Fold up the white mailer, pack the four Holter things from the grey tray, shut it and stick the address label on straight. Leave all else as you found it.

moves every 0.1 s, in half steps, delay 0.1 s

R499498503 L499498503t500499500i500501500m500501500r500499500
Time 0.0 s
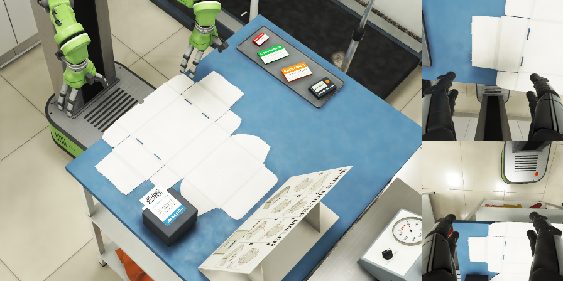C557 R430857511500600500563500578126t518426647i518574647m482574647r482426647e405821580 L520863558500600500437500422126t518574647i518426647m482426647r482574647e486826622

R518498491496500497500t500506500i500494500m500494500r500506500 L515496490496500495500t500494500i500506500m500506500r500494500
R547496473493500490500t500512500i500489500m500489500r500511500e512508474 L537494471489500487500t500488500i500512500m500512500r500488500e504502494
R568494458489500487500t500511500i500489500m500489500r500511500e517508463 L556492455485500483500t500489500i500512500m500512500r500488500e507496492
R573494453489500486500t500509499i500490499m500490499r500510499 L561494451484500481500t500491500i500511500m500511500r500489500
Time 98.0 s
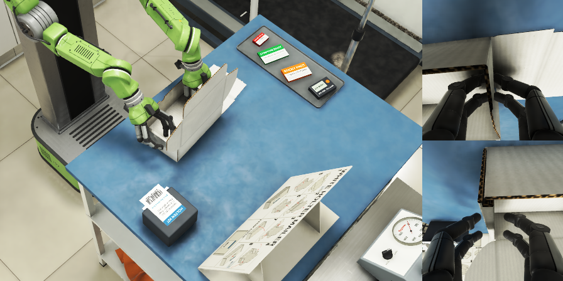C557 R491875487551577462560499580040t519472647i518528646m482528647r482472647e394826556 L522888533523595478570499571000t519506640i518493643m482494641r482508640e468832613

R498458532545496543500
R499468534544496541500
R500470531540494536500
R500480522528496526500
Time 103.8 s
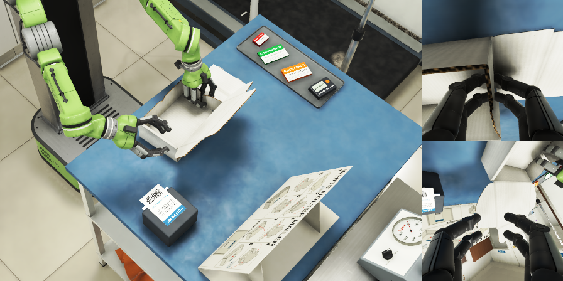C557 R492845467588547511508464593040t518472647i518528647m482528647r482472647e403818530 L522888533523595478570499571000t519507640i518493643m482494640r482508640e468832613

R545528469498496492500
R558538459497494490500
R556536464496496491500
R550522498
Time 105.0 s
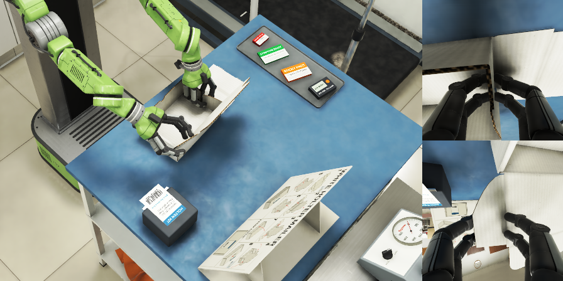C557 R506851468580552470542487590043t519470647i518528647m482529647r482472647e404822544 L522888533523595478570499571000t519507640i518494643m482494640r482508640e468832613

R505488533481534511500t500504499
R504486540491516504500t500505499
R504486545502496499500t500506499
R504488545512480492500t500506499
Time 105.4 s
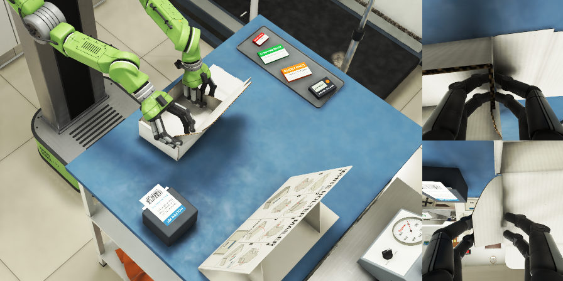C557 R506848474566553447562502579043t519469647i518528647m482528647r482472647e401821551 L522888533523595478570499571000t519507640i518494643m482494640r482508640e468832613

R508488543516468488500
R509492538520460486500
R513492536522456485500
R523498533522460485500
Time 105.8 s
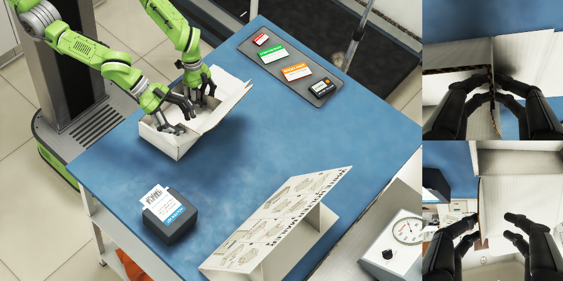C557 R507845483579552466545489589040t519472647i518528647m482528647r482472647e398821552 L522888533523595478570499571000t519507640i518494643m482494640r482508640e468832613

R532502529517466485500t499504500
R540510523513474489500
R543514515508484494500t499502500r500503499
R530510508
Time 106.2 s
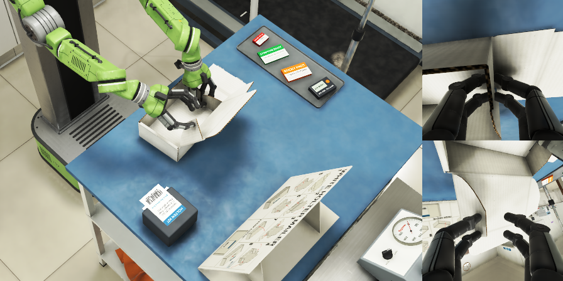C557 R512846489588547492521475595038t518474647i518528647m482528647r482471647e402821547 L522888533523595478570499571000t519507640i518494643m482494640r482508640e468832613

R508504507501498502500t500500499
R480486514503508516500
R461472521508516530500t501499500
R469474515507514523500t501499500
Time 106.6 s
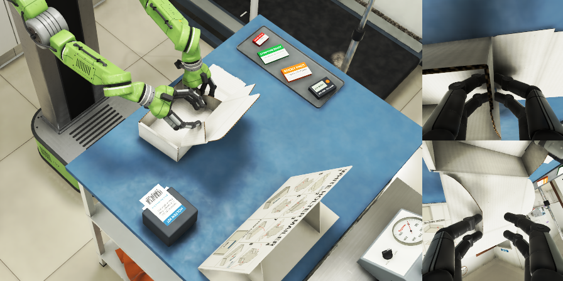C557 R514846491587549495521474594038t518474646i518528647m482528647r482472646e403821546 L522888533523595478570499571000t519507640i518494643m482494640r482508640e468832613

R487488506t501498500
Rt500498500
hold
hold
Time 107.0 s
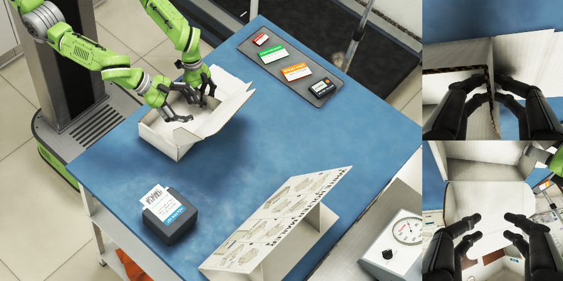C557 R510843493581558491529474592040t519473646i518528647m482528647r482472646e402818548 L522888533523595478570499571000t519507640i518493643m482494640r482508640e468832613

hold
hold
hold
R489512501507506523500t500504501i500495500m500495500r500504501 Lt500493496i500500501m500506497r500493497
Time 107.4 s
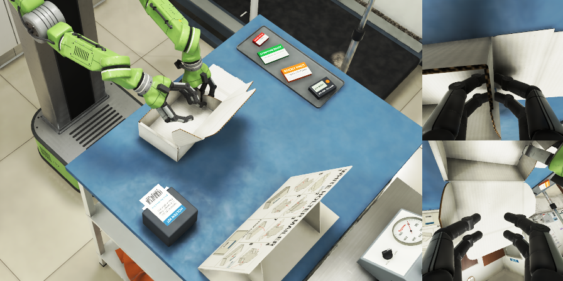C557 R510843493581558491529474592040t518472646i518528647m482528647r482472646e402818548 L522888533523595478570499571000t519507640i518493643m482494640r482508640e468832613

R475524499516510546500 Lt500501500i500501500m500501500r500499500
R467528496520514559500t500504500i500495500m500495500r500505500 Li500499500m500499500r500501500
R465532497521514561500t500505500i500495500m500495500r500505500 L494532514505500502500t500501500i500499501m500499500r500502500
R470534508523510558500t500507498i500490497m500490497r500511497 L495508513511494508500t500501500i500497502m500498500r500502500
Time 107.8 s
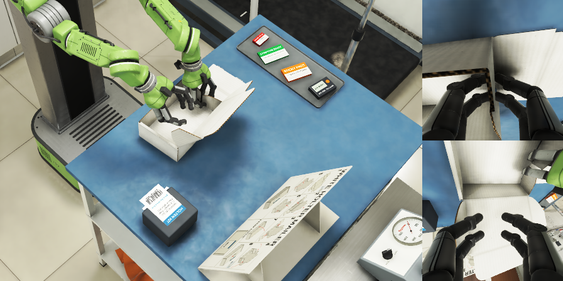C557 R504848492559580493543475587031t518476647i518523647m482523647r482477647e407813545 L521888533523595478570499571000t519509640i518494641m482493641r482510640e467832613

R477542520526508554500t500502500i500498500m500498500r500503500 L497480508513488514500t500502500i500496503m500497500r500502500
R491554545534504548500t500505499i500493498m500493498r500508498 L501452502513484518500t500513503i500482504m500487503r500513503
R500566564540500541500t500499501i500502501m500503501r500497501 L504430498510484520500t500517505i500481503m500485505r500515505
R501580557534498528500i500502501 L508420507501490526500m500485505r500514505
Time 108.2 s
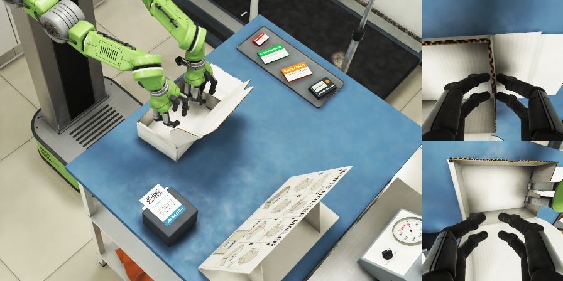C557 R500859498528596510556476579019t518482646i518517645m482516645r482484646e418805538 L521882535515598488564500577016t519517642i518484645m482486642r482517642e470829609

R499590538523498515500 L516412519492498533500m500490503r500508503
R498596519513498505500 L531424541479502539500t499502501
R499596507506500499500 L546446562471502541500t499501501r500501501
R498582501 L559472580466502543500
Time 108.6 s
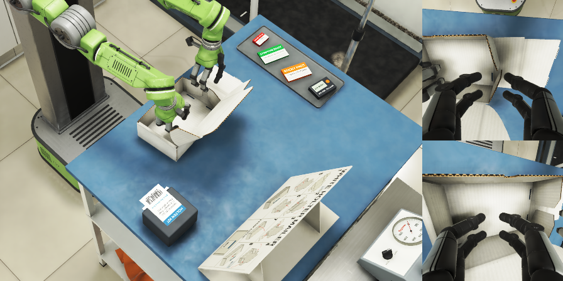C557 R500878506517595525557470576023t518480647i518520647m482520646r482480647e426805534 L525866539493597478560521577038t519527646i518473646m482474646r482528646e477823607

R498562501 L567488588465504542500m500499500
R500544500498500496500 L563516585472502534500
R497538499 L556540573480500523500
R495532503 L544560559488500512500
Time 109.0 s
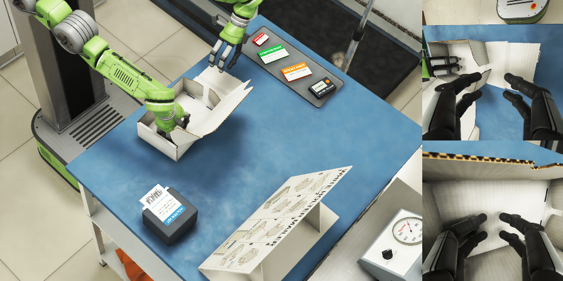C557 R500888505518595525557469576019t519484645i518520647m482520646r482483645e428809532 L537865556469585458552552568039t518527646i518473646m482473646r482528647e487821616

Rt500493503r500494502 L538564546494500505500
Rt500491504r500492503 L526550532
Rt500489505r500491504 L515528517
R497526508t499487506r500489505 L507510505
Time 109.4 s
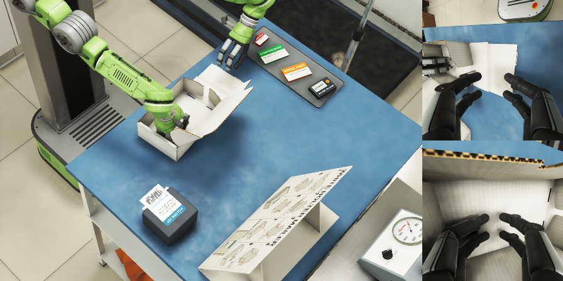C557 R500889505518595524557470576017t519487643i518520647m482520646r482486644e428810532 L543876564465582454550558565039t518527646i518473646m482472646r482528647e493822619

Rt499486506r500488505 L503504501
Rt499484506r500487505
Rt499484506r500486505
Rt499483506r500485505
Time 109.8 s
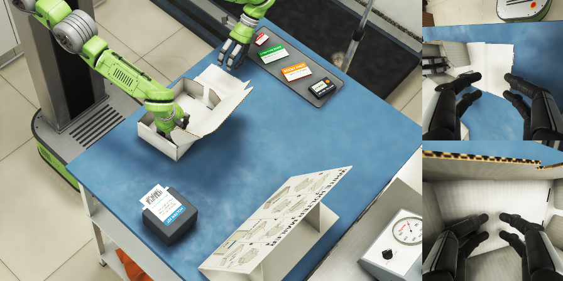C557 R500888505518595524557470576018t519486644i518520647m482520646r482485645e428810532 L544877565466582454550557565039t518527646i518473646m482472646r482528647e493822619

Rt499482506r500484505
Rt499481506r500483504 L501506497
Rt499480506r500483504 L498526501
Rt499479506r500482504 L496546502501498502500
L495548498
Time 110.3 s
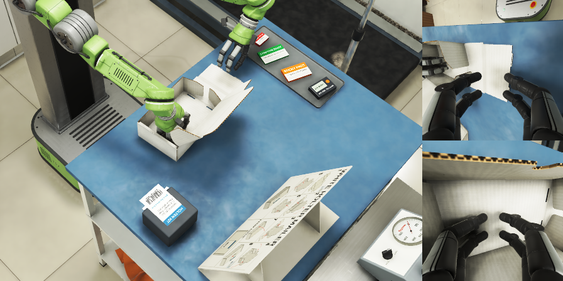C557 R501888505518595524557470576020t519484645i518520647m482520646r482483646e428809532 L543880566466582454550557565039t518527646i518473646m482472646r482528647e493823619

Rt498478506r500482505 L493536490
Rr500482504 L492518484
Rr500482504 L491508482
Rt498479505r500482504 L491502482
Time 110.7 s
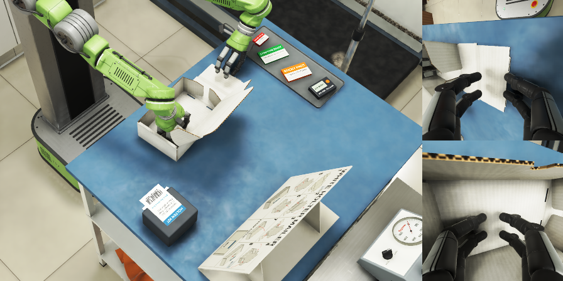C557 R501888505518595524557470576021t519482646i518520647m482520646r482481646e428809532 L542886565466582454549557566039t518527646i518473646m482472646r482529647e492825619

Rr500482504 L489502481
Rr500482504 L488498479504500498500r500496500
L490492480508500494500m500501500r500497499
L490486480512502492500t500492498i500506499m500507499r500489498
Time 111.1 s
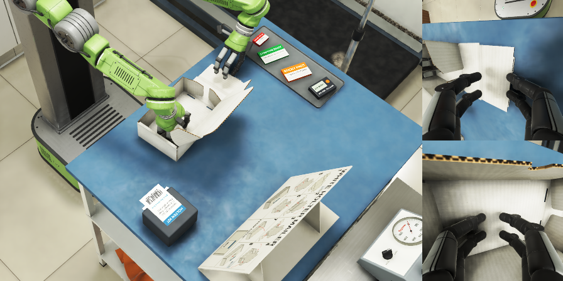C557 R501887506518595524557470576023t519481646i518520647m482520646r482480646e428809532 L541885563468584456550554568043t518532647i518473646m482472646r482535647e490825619

L490482480514502491500t500490498i500508498m500509498r500487497
Rt498481504 L490482478515500490500i500507499
L487484477517500489500r500488498
L486486476517500489500m500501500
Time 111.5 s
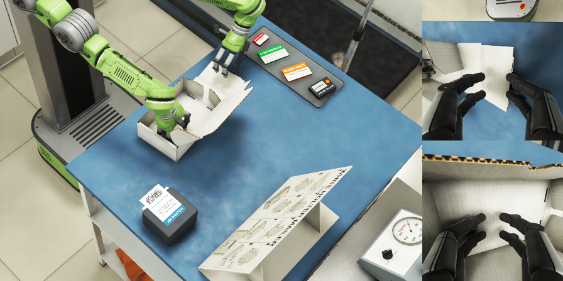C557 R501887505518595524557470576023t519481646i518520647m482520646r482480647e428809532 L540881562475591466554542573035t518530647i518480645m482480645r482534646e487825617

Rt498482504 L483488475514500489500
L483490475514500489500
Rt498483504 L482492473515500490500
L482494473515500490500
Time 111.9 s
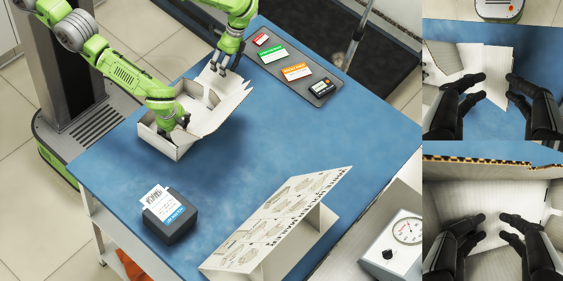C557 R501887505519595524557470576023t519481646i518520647m482520646r482480647e428809532 L538877560485596478557527577033t518530647i518480645m482481645r482533646e484824614

L482494471515500490500t500493499i500499500m500499500r500490499
Rt498484504 L482496471517500489500t500494499i500498501m500497501r500492499
L482498473515500490500t500495499i500497501m500496501r500493499e491502482
L488502479509500496500t500496499i500496501r500494499e495506489
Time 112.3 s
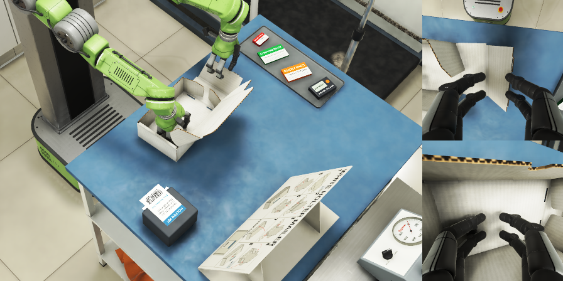C557 R501887505519595524557470576023t519481646i518520647m482520646r482480646e428809532 L536875556494599491559511580034t518530647i518479645m482479645r482533646e482823611

Rt498484504e499506498 Lm500497500
Rt498484504 Li500499500m500499500r500493499
Lt500492499i500503499m500503499r500489499
Rt498485504 L500508496495500504500i500504499m500504499
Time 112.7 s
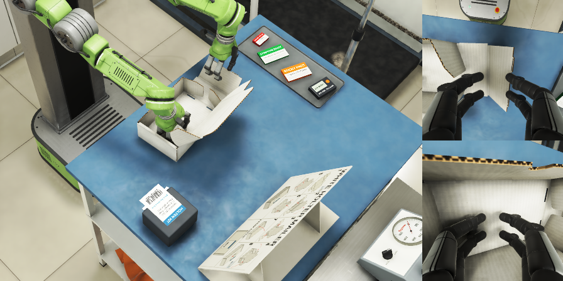C557 R501888505519595524557470576022t518481646i518520647m482520646r482480646e428809532 L535874555496600494559508580038t518530647i518476646m482477646r482533646e482823609

L519498517486500511500t500498499i500497500m500497500r500495499
L539494539476500519500t500511500i500483502m500483502r500508501
L544518545469500524500t500521501i500474502m500474502r500518501
L531548532468500525500t500519501i500478501m500478501r500518501
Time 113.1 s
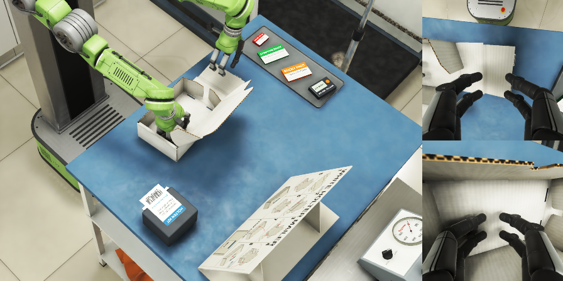C557 R501888505519595524557470576022t518482645i518520647m482520646r482481646e428809532 L540873560488598482558521579048t518534646i518470647m482470646r482533647e484823612

Rr500481505 L504562500477500520500
L479550466487500511500i500495499
Rr500481505 L457530439
L446512426501500497500
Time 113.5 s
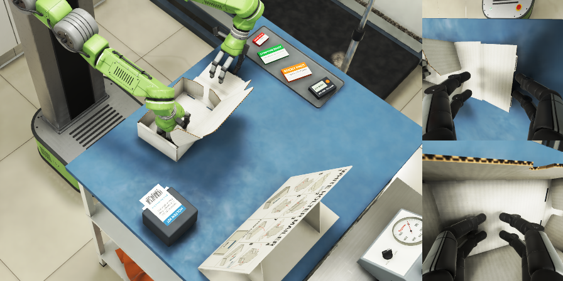C557 R501888505519595524557470576022t518482645i518520647m482520646r482481646e428809532 L539884559476592469555539574081t518549647i518453647m482453647r482549647e487825615

Rr500481504 L444500421505500496500t501493500
Rt499494502i500499499r500493502 L445496422506500495500t501483501i500506500m500506500
Rt500509498i500492497m500493498r500512497 L453488431516500488500t500476503i500510500m500510500r500477504
Rt500522494i500482493m500483493r500529491 L459480442524500481500e483496464
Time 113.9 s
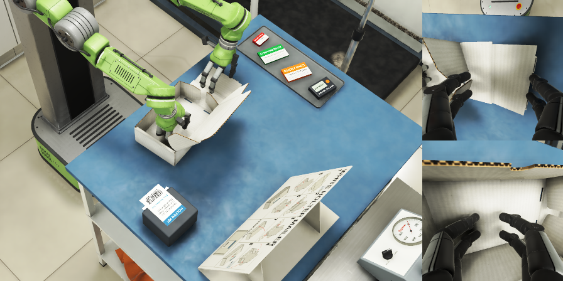C557 R501886504517596521557473577034t518469648i518519646m482520646r482468648e428808532 L532882549483596476557529577101t519572642i518455647m482455647r482573642e483825612

Rt500530490i500472487m500471487r500541484 L462472445524500481500e486492462
Rt500522491i500472485m500472485r500534484 L465466450516500488500e491488467
Rt500505500i500487494m500487494r500514495 L469458459500500500500e499486480
Rt500498503i500495498m500495498r500505499 L470456466484500512500
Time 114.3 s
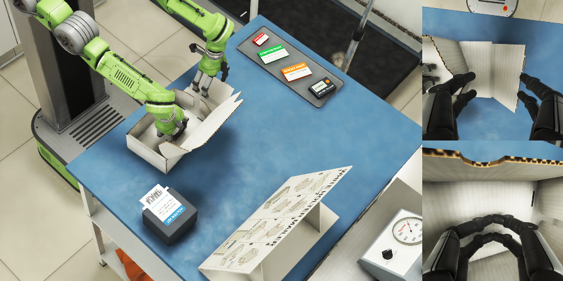C557 R500890505518595525557470576000t518495639i518505641m482506641r482495640e428810532 L526875540496600494560508580076t518554646i518462647m482462647r482555646e480823604

Rt500495504i500500501m500499500r500499501 L470460466477500520500
Rt500493504i500503501m500503501r500496502 L471466463477500520500t500490500i500504500m500504500r500491500
Rt500491505i500505502m500505502r500493503 L468472458481500516500t500492499i500505499m500505499r500493499
Rt500490506i500506503m500506503r500492504 L468476462484500512500t500492499i500506499m500506499r500493499
